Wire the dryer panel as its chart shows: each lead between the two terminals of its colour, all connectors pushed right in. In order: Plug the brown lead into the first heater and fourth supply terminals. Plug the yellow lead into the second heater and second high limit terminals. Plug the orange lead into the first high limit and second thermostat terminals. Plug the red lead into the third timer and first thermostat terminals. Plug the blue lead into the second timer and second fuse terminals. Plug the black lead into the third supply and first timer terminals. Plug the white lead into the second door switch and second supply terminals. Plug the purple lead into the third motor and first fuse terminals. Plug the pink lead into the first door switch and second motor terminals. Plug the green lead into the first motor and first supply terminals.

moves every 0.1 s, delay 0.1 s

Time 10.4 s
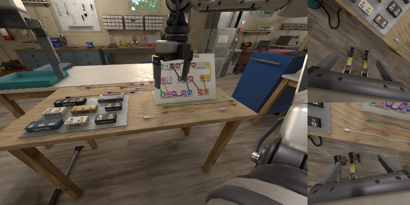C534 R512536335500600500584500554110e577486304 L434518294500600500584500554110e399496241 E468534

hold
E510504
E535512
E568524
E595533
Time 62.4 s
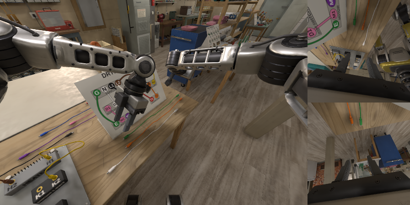C545 R543581381549567556424500565050e568522304 L467581301458581459570500429050e421515302 E500545

R499542500 L500541501491500510500
R500535500 L500535501494500507500
R500525499500499500500 L501526500496500504500
R500519499 L500519500498500503500
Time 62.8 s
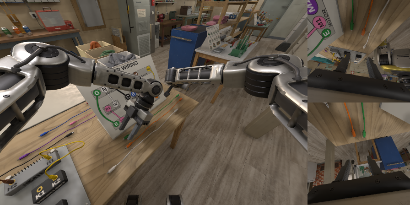C545 R543598381549567556424500565050e566532305 L467598301448568448571500429050e434527306 E500545

R500510500 L500510500
L500503500500500500500
L500500500
hold
R500502500500500500472 L500502500500500500471
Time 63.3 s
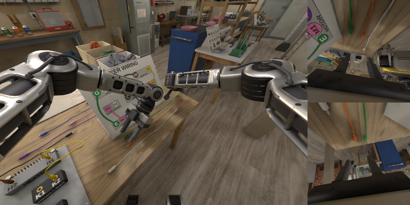C545 R543602381548567557424500565050e565535305 L467601301447567448571500429050e437531306 E500545

R500514500 L500514499
R500527500 L499527499
R500532500 L499532499e507517499
R499530500e489516499 L500530499
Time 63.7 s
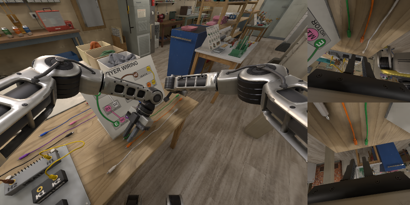C545 R543607381548567556424500565022e564539305 L467607301447567447571500429021e438535306 E500545

R500525500 L500526499
R500521500 L500521499
R500517500 L500517500
R500512500 L500512500
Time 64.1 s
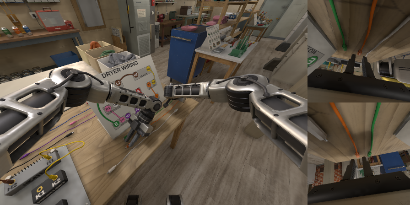C545 R543619381548567556424500565022e560546305 L467619300447567447571500429021e441542305 E500545

R499507500 L500506500
R500502500 L500502500
hold
R500501500500500500478 L500501500500500500479
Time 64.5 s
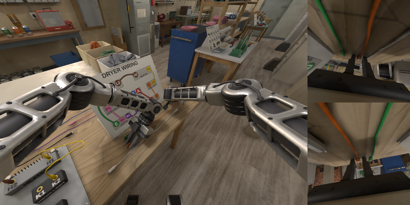C545 R543622381548567557424500565022e558548304 L467622300447567447571500429021e442544305 E500545

hold
hold
hold
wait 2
R499479499498500502500 L501479501502500498500
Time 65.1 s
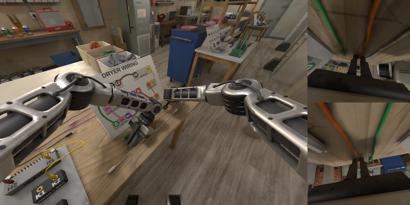C545 R543622381548567557424500565010e558548304 L467622300447567447570500429011e442544305 E500545

R498456498496500504500 L502457503503500496500
R497439497494500505500e520458504 L503441504505500494500e477454504
R497436496493500505500 L503437503507500493500
R496434497492501507500 L504435504509499491500
